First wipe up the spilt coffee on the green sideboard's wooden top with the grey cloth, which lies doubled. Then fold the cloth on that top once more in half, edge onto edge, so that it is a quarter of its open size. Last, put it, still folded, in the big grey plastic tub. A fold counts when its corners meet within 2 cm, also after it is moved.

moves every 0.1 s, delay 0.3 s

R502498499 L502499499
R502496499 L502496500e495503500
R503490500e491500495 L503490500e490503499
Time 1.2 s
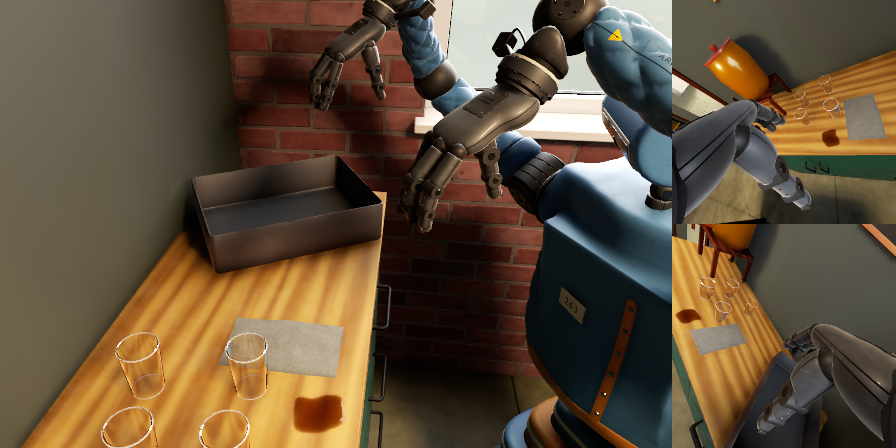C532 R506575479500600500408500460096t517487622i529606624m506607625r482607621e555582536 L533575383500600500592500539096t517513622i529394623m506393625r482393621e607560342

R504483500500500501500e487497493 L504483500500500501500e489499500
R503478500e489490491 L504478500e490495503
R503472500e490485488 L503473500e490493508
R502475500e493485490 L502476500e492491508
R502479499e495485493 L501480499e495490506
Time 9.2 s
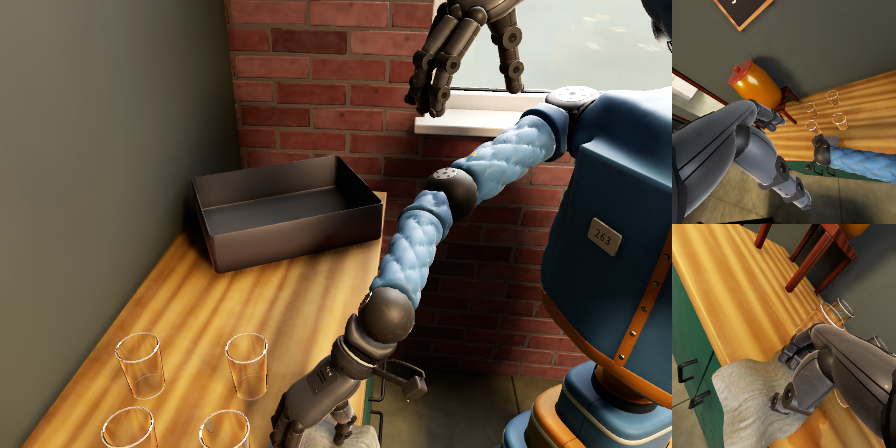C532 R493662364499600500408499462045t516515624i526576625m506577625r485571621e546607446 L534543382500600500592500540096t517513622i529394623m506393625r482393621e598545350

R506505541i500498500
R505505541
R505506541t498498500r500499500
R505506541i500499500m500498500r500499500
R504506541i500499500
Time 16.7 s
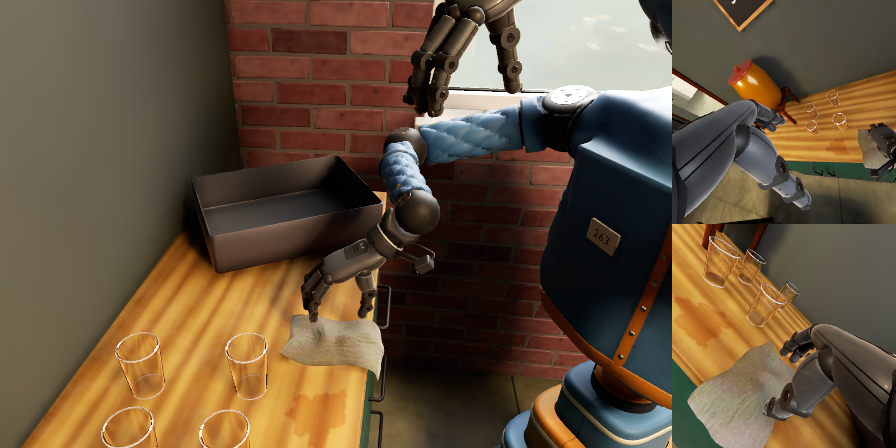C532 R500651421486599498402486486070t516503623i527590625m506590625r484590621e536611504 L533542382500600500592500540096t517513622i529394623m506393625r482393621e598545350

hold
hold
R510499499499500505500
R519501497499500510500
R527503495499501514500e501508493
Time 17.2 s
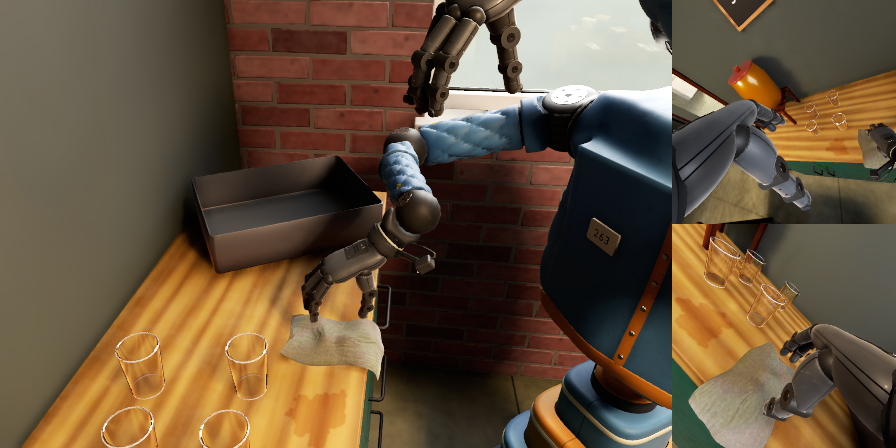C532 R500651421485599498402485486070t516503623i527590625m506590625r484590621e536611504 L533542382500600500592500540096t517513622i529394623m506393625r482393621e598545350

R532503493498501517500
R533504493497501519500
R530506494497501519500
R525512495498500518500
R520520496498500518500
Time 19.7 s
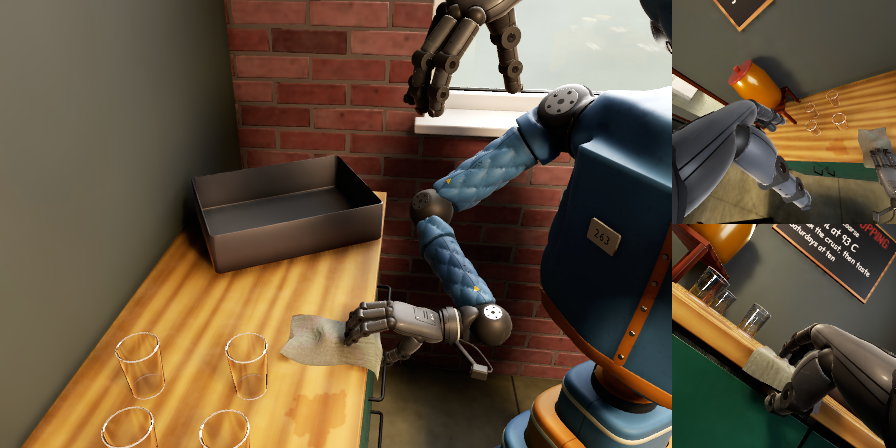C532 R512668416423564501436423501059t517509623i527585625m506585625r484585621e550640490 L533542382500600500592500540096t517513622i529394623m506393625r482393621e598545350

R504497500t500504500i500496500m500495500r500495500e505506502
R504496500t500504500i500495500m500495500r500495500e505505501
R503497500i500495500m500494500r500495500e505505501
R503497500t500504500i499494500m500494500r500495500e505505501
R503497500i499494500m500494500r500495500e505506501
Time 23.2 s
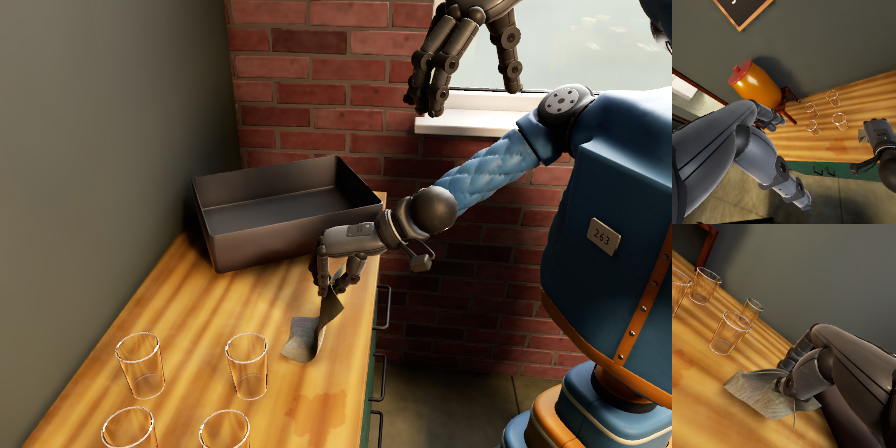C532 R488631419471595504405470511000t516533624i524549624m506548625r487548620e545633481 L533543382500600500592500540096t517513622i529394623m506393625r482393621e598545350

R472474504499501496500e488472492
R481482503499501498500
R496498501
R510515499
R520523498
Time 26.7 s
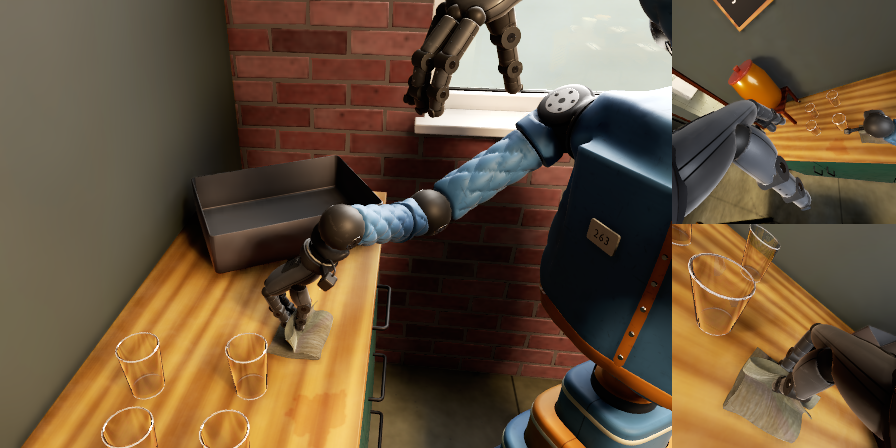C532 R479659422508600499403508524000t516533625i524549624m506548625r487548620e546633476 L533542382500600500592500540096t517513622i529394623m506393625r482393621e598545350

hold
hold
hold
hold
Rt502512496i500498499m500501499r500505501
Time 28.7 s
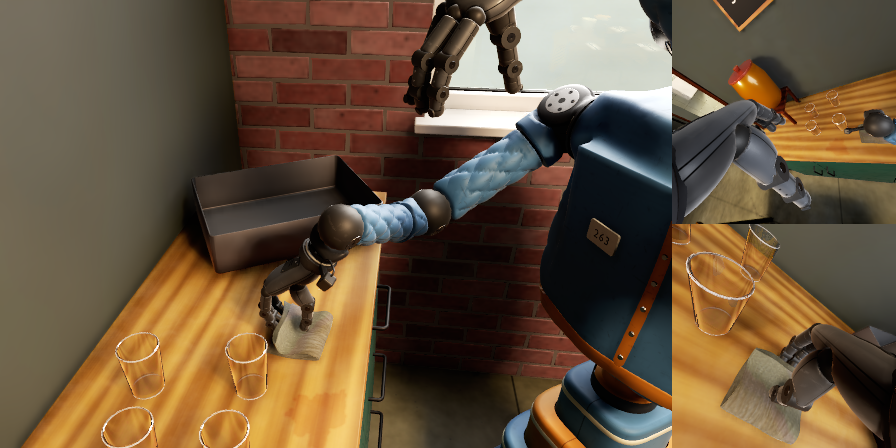C532 R477659423508600499403508524032t517522624i526571625m506571625r485571621e545632476 L533542382500600500592500540096t517513622i529394623m506393625r482393621e598545350

R494483502
R508481498500499501500
R511486497500493501500
R509494497500486501500
R507499498499482501500
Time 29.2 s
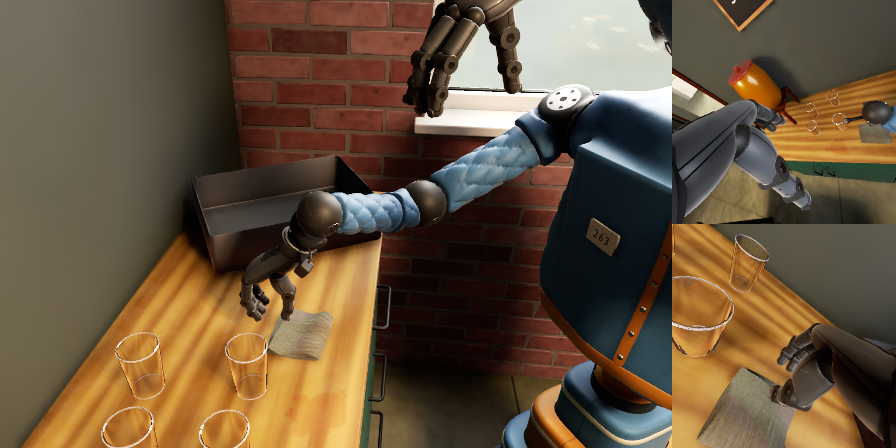C532 R471652424508600499403508523032t517522624i526571625m506571625r485571621e542627474 L533543382500600500592500540096t517513622i529394623m506393625r482393621e598545350

R508500497499481501500e501504516
R509500497499482502500
R510500497499482502500
R511501497500482501500
R511501497500482501500
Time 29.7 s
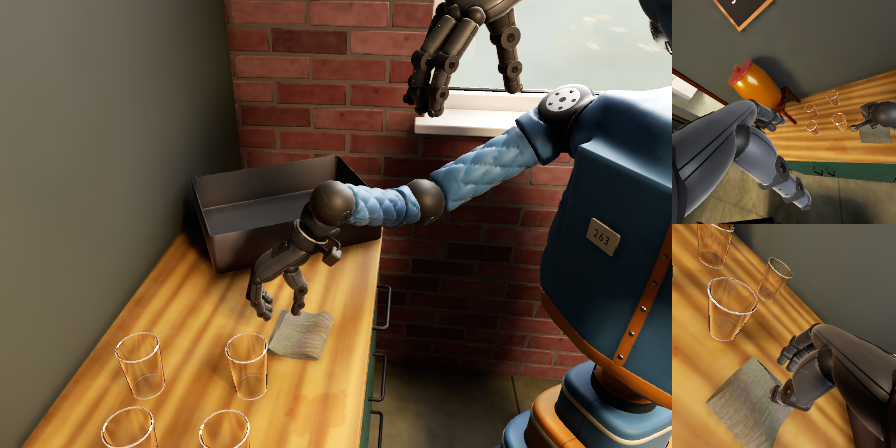C532 R475652422506600500401505492032t517522624i526571625m506571625r485571621e543630482 L533542382500600500592500540096t517513622i529394623m506393625r482393621e598545350

R511500496499482502500
R510500497499482502500
R511500496499481501500
R511501496499481501500
R511501496499482502500
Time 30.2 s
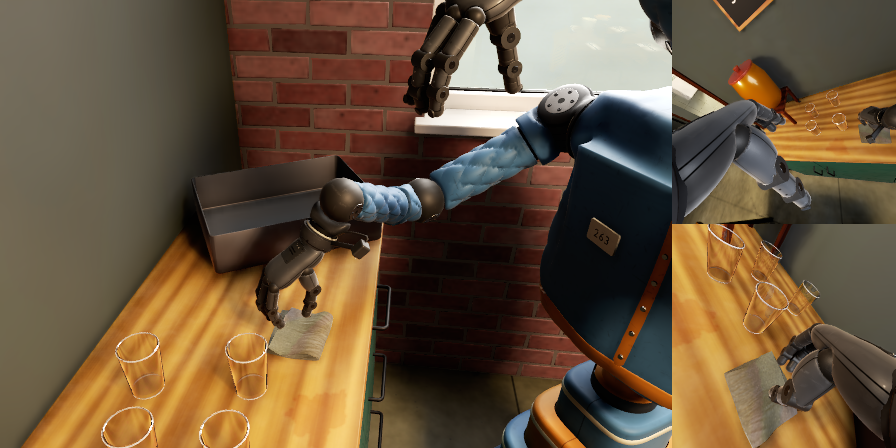C532 R480653420502600501409502458032t517522624i526571625m506571625r485571621e545633489 L533543382500600500592500540096t517513622i529394623m506393625r482393621e598545350

R510501497500482502500
R510500497500483501500
R510500497499484501500
R507500498499489501500
hold
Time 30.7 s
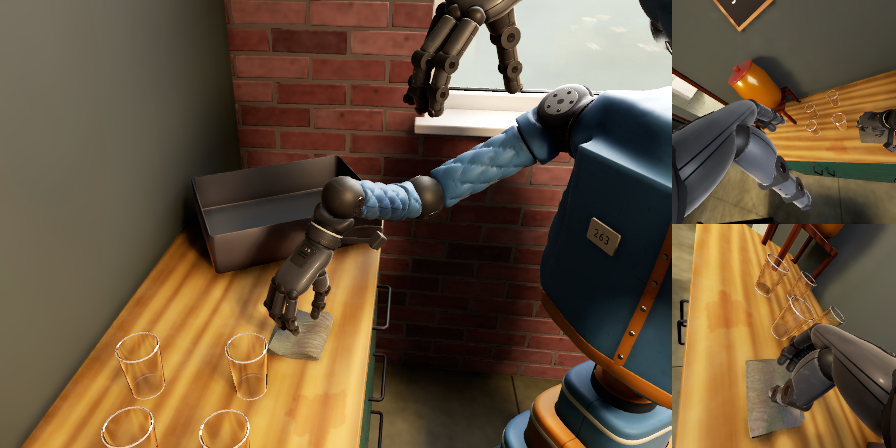C532 R486654418499600500432499427032t517522624i526571625m506571625r485571621e546634494 L533543382500600500592500540096t517513622i529394623m506393625r482393621e598545350

hold
R501499500
R501508501
R501519501500499500500
R501522501
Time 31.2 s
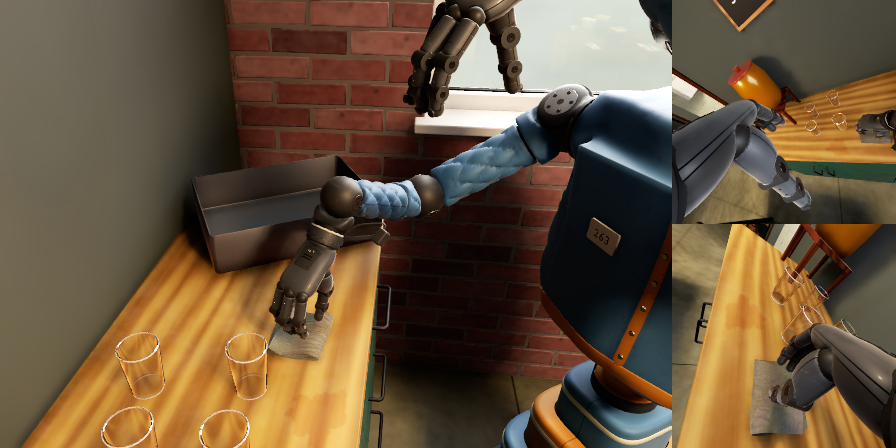C532 R487655418499600499437498422032t517522624i526571625m506571625r485571621e546634495 L533542382500600500592500540096t517513622i529394623m506393625r482393621e598545350

R502519501500500500500
R505509502500507500500
R508507505501514499500
R509505505501517499500
R511505506500519499500
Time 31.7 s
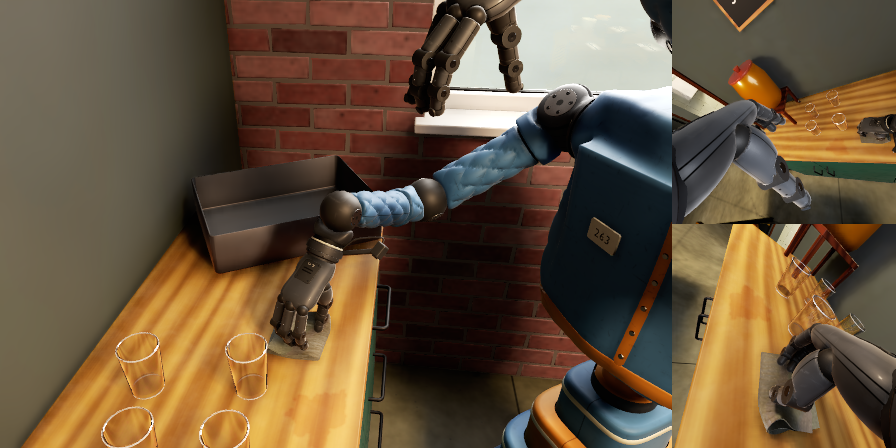C532 R487661419498600499434498425031t515524623i526571625m506571625r485571621e548637496 L534542383500600500592500540096t517513622i529394623m506393625r482393621e598545350

R512504507500519500500t503495502i500497500
R512504507501519500500t503494502
R511505507501520499500t503492502
R511505506500520499500t502491502i500497500
R511505506500519499500t502490502
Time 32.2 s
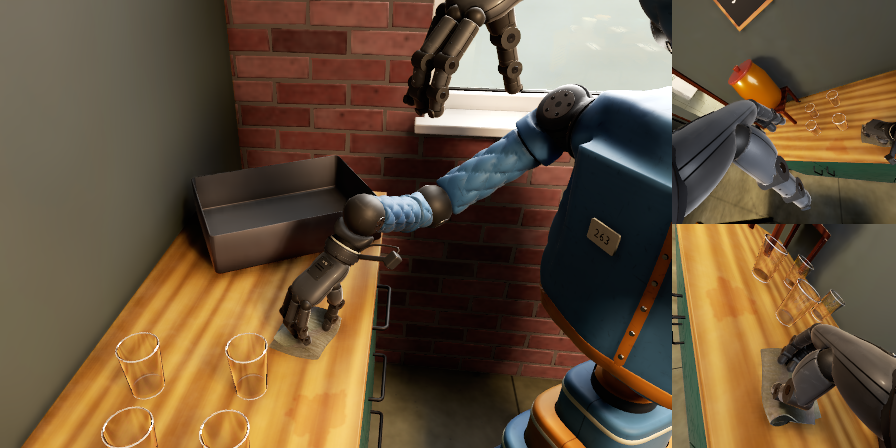C532 R491661422498600500413498451028t516528623i526572625m506571625r485571621e552642496 L533543382500600500592500540096t517513622i529394623m506393625r482393621e598545350

R512505507501519499500t502489502
R512505507501519499500t501489501i500497499
R512505506501519500500t500489501
R512504506501520500500t500488501
R512504506501520499500t499489501
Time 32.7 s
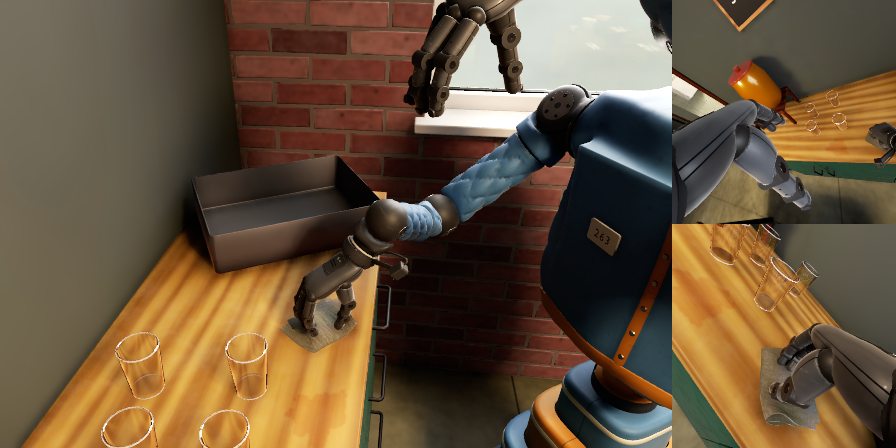C532 R495661425499600500401499485029t519526624i526570625m506571625r485571621e555646492 L533543382500600500592500540096t517513622i529394623m506393625r482393621e598545350

R511504506501519499500t499489501i500501500
R511504506501519500500t498490501
R511504506501519500500i500502501
R511504506500519500500t497491501
R511503506500519500500t497491500i500501500
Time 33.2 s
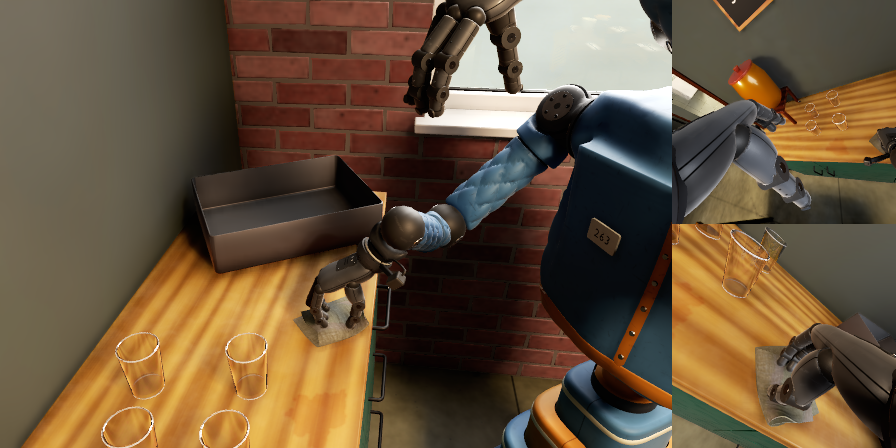C532 R500661428499600500402499521032t519522624i526569624m506571625r485571621e558648485 L533543382500600500592500540096t517513622i529394623m506393625r482393621e598545350

R511503506501519500500
R511504506501519500500t497492500
R512504506502517499500t499496500m500499500r500499500
R508503505502511500500t500504500i500497500m500498500r501494500
Rt500510499i500495499m500497499
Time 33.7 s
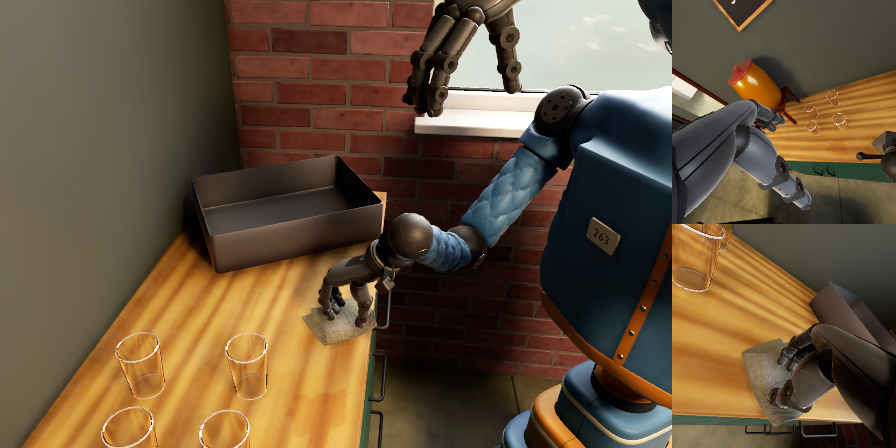C532 R504661431499600500417500556036t517519624i526571624m506571625r485571621e570654468 L534542382500600500592500540096t517513622i529394623m506393625r482393621e598545350

Rt500513498i499494499m500497499
Rm500497499r500497500
R501503502t500506499r500497500e506501495
Rt500502500
Rt500500501i500501501r500498500
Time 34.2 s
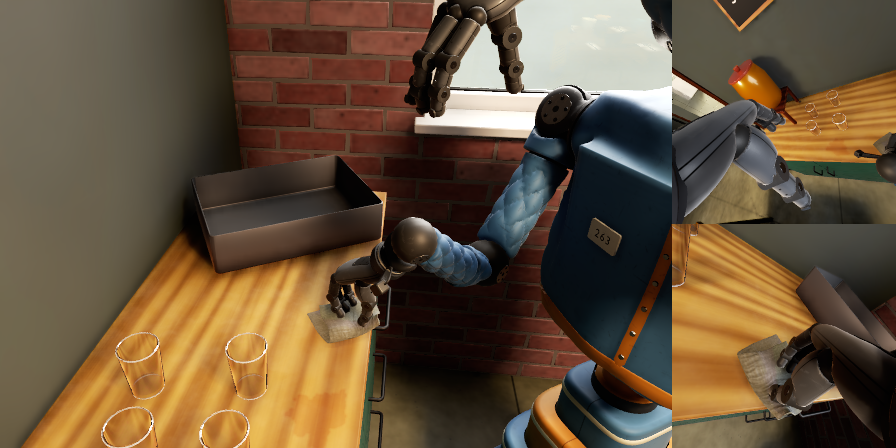C532 R506662431500600501421499561023t518527623i525565624m506568624r486565621e574655462 L534542382500600500592500540096t517513622i529394623m506393625r482393621e598545350

R500502502501499500500t500498501m500499501
R499503500501493500500r500498500
R499503499500486500500r500498500
R499502498500483500500i500499500m500499500r500498500
R499503498500482501500
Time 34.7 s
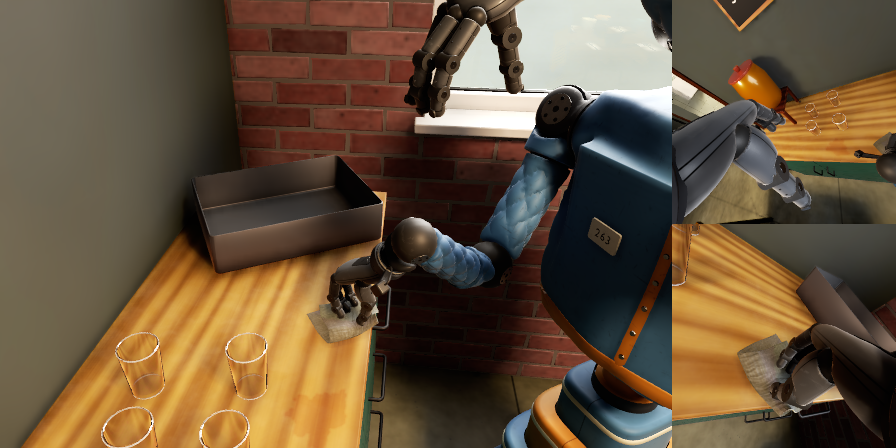C532 R505662431500600501418499558023t517526623i525566624m506566624r486562621e575655462 L533542382500600500592500540096t517513622i529394623m506393625r482393621e598545350

R500503498500482501500r500499500
R500503498500482500500
R500503498501481500500
R500503498501481501500
R501503498500482500500
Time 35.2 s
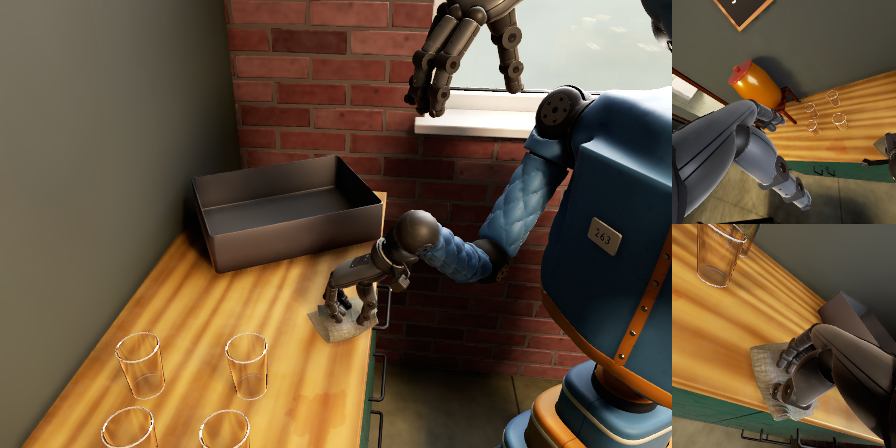C532 R505662429499600500404499527023t517526623i525565624m506565624r486560621e575657468 L534542382500600500592500540096t517513622i529394623m506393625r482393621e598545350

R501503498500482500500t500501500
R500503497500481501500
R501503497500483500500
R501503499500489500500
hold
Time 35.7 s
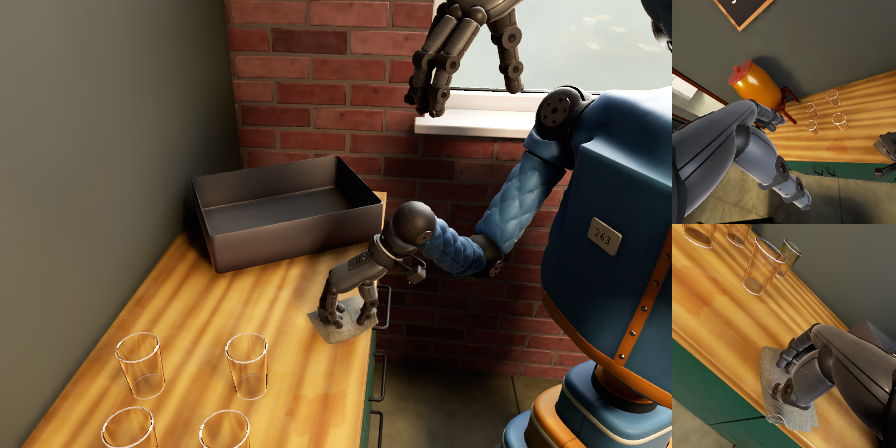C532 R504661427499600500401499489024t517525623i525565624m506565624r486560621e574658474 L534542382500600500592500540096t517513622i529394623m506393625r482393621e598545350

hold
R501492501e492496504
R502485501t500498500i500504500m500504500r500505501e486493509
R506483501500501503500t499490501i501512501m500512501r499511501e487494512
R512485502499502505500t499485500i502518500m500517500r498522500e492497514
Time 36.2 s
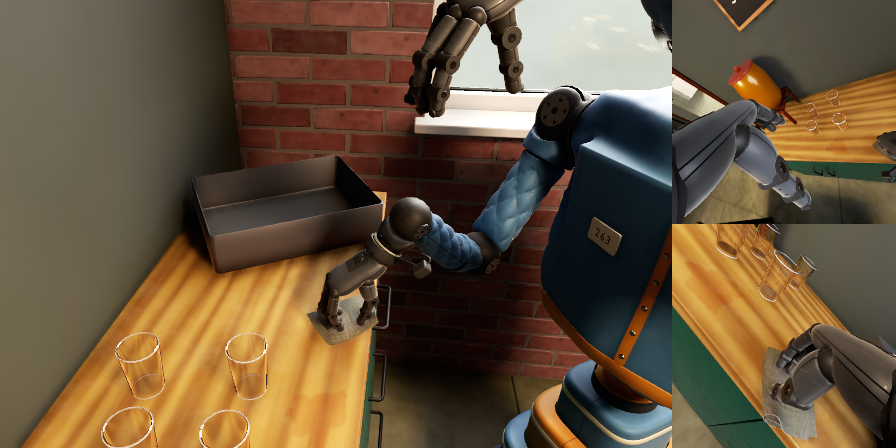C532 R505660427500600501402500482023t517526623i525565624m506565624r486560621e573658477 L533543382500600500592500540096t517513622i529394623m506393625r482393621e598545350

R515489502499505509500t500486500i501515500m500515500e499501517
R517493501499507513500r499513499e508506515
R520494501499507515500m500503500
R522494502500507515500
R523494502500508515500r500501500
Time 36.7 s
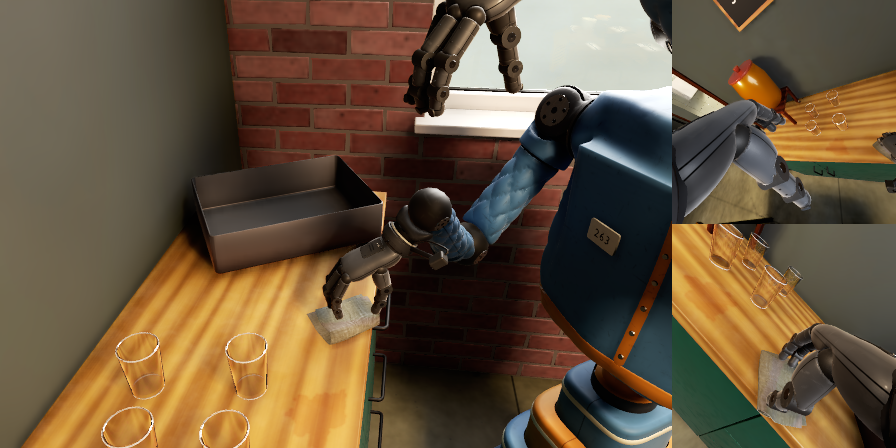C532 R510654428486599500402486489056t517511624i527583625m506583625r484582621e571658485 L533542382500600500592500540096t517513622i529394623m506393625r482393621e598545350

R523495501499508515500
R521495501499507514500
R518495501499506512500
R511497500500503507500
hold
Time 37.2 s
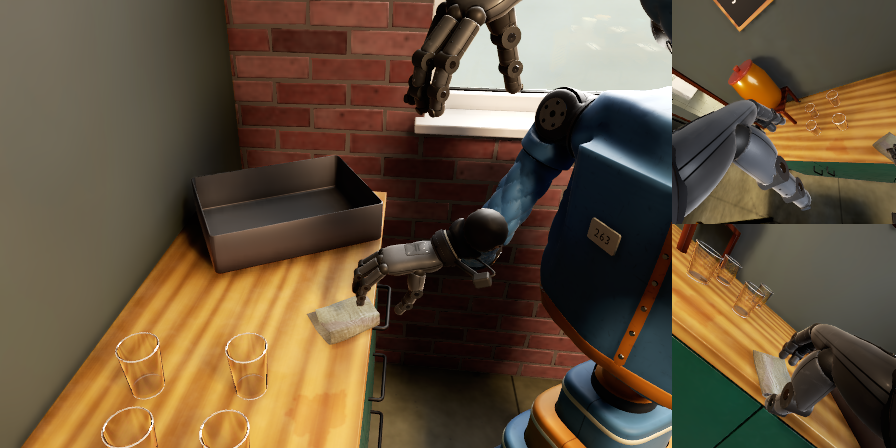C532 R521651429456590503410456504058t517509623i527583625m506584625r484584621e581663489 L533542382500600500592500540096t517513622i529394623m506393625r482393621e598545350

hold
hold
R501504501501503505500t500504500i500497500m500497500r500497500
R501509501502506510500t500506500i500495500m500495500r500495500
R501511501502507513500m500495500
